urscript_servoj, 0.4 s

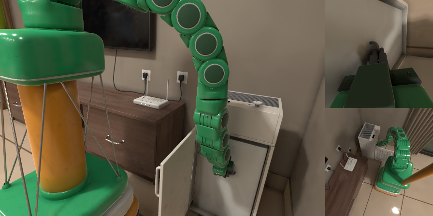R joints 76 37 -4 16 -57 -11 82, 415 -541 307, 59 -16 -79, -80 -2 -60, 7. Camera -348 -628 855, 82 46 -34, 50 -86 4
servoj([1.3294, 0.6421, -0.0764, 0.2785, -1.0030, -0.1856, 1.4379])
rq_move(235)

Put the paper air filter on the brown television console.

servoj([1.3422, 0.6258, -0.0367, 0.3033, -1.0430, -0.1841, 1.3870])
rq_move(254)
